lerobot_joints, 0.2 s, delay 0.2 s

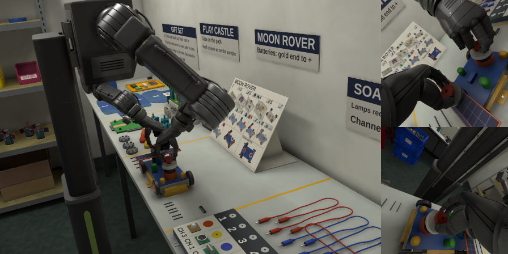R joints 39 38 -93 115 76 -71 -84, 191 -71 921, 1 0 -100, -92 39 0, 26, tips 13 19 105, 20 58 106, 5 58 106, -8 34 55, -18 33 50. L joints -9 42 -72 130 -30 -69 64, 192 65 921, 0 -1 -100, -94 34 0, 28, tips 12 -18 105, 20 -58 105, 5 -59 105, -8 -34 55, -18 -33 50. Torso joints 923. Base. Camera -120 -1171 1451, 32 88 -35, 92 -38 -9
{"right_j1.pos": 39.0, "right_j2.pos": 37.6, "right_j3.pos": -92.6, "right_j4.pos": 114.6, "right_j5.pos": 75.7, "right_j6.pos": -70.7, "right_j7.pos": -84.0, "right_grip.pos": 33, "right_thumb_x.pos": 12.6, "right_thumb_y.pos": 19.5, "right_thumb_z.pos": 104.9, "right_index_x.pos": 20.1, "right_index_y.pos": 58.3, "right_index_z.pos": 105.9, "right_middle_x.pos": 5.3, "right_middle_y.pos": 58.5, "right_middle_z.pos": 105.7, "right_ring_x.pos": -8.0, "right_ring_y.pos": 33.6, "right_ring_z.pos": 55.3, "right_little_x.pos": -17.9, "right_little_y.pos": 33.0, "right_little_z.pos": 49.7, "left_j1.pos": -9.5, "left_j2.pos": 41.5, "left_j3.pos": -72.4, "left_j4.pos": 130.4, "left_j5.pos": -30.2, "left_j6.pos": -68.8, "left_j7.pos": 63.7, "left_grip.pos": 35, "left_thumb_x.pos": 12.4, "left_thumb_y.pos": -18.1, "left_thumb_z.pos": 104.5, "left_index_x.pos": 20.2, "left_index_y.pos": -58.5, "left_index_z.pos": 105.2, "left_middle_x.pos": 5.1, "left_middle_y.pos": -58.6, "left_middle_z.pos": 105.2, "left_ring_x.pos": -8.1, "left_ring_y.pos": -34.0, "left_ring_z.pos": 55.0, "left_little_x.pos": -17.9, "left_little_y.pos": -32.6, "left_little_z.pos": 49.9, "t1.pos": 923.1, "forward.pos": 0.0, "left.pos": 0.0, "turn_left.pos": 0.0}

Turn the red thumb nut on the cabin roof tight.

{"right_j1.pos": 28.0, "right_j2.pos": 48.1, "right_j3.pos": -85.3, "right_j4.pos": 122.0, "right_j5.pos": 61.8, "right_j6.pos": -52.5, "right_j7.pos": -54.0, "right_grip.pos": 11, "right_thumb_x.pos": 14.8, "right_thumb_y.pos": 39.5, "right_thumb_z.pos": 99.5, "right_index_x.pos": 18.4, "right_index_y.pos": 46.3, "right_index_z.pos": 102.6, "right_middle_x.pos": 4.5, "right_middle_y.pos": 48.2, "right_middle_z.pos": 102.2, "right_ring_x.pos": -8.0, "right_ring_y.pos": 33.6, "right_ring_z.pos": 51.9, "right_little_x.pos": -17.0, "right_little_y.pos": 34.0, "right_little_z.pos": 46.3, "left_j1.pos": 13.2, "left_j2.pos": 52.2, "left_j3.pos": -85.7, "left_j4.pos": 130.5, "left_j5.pos": -0.8, "left_j6.pos": -45.8, "left_j7.pos": 30.0, "left_grip.pos": 11, "left_thumb_x.pos": 13.2, "left_thumb_y.pos": -32.6, "left_thumb_z.pos": 101.0, "left_index_x.pos": 19.6, "left_index_y.pos": -52.1, "left_index_z.pos": 103.7, "left_middle_x.pos": 5.0, "left_middle_y.pos": -52.4, "left_middle_z.pos": 102.6, "left_ring_x.pos": -8.1, "left_ring_y.pos": -34.0, "left_ring_z.pos": 52.0, "left_little_x.pos": -16.8, "left_little_y.pos": -32.7, "left_little_z.pos": 47.0, "t1.pos": 922.7, "forward.pos": 0.0, "left.pos": 0.0, "turn_left.pos": 0.0}
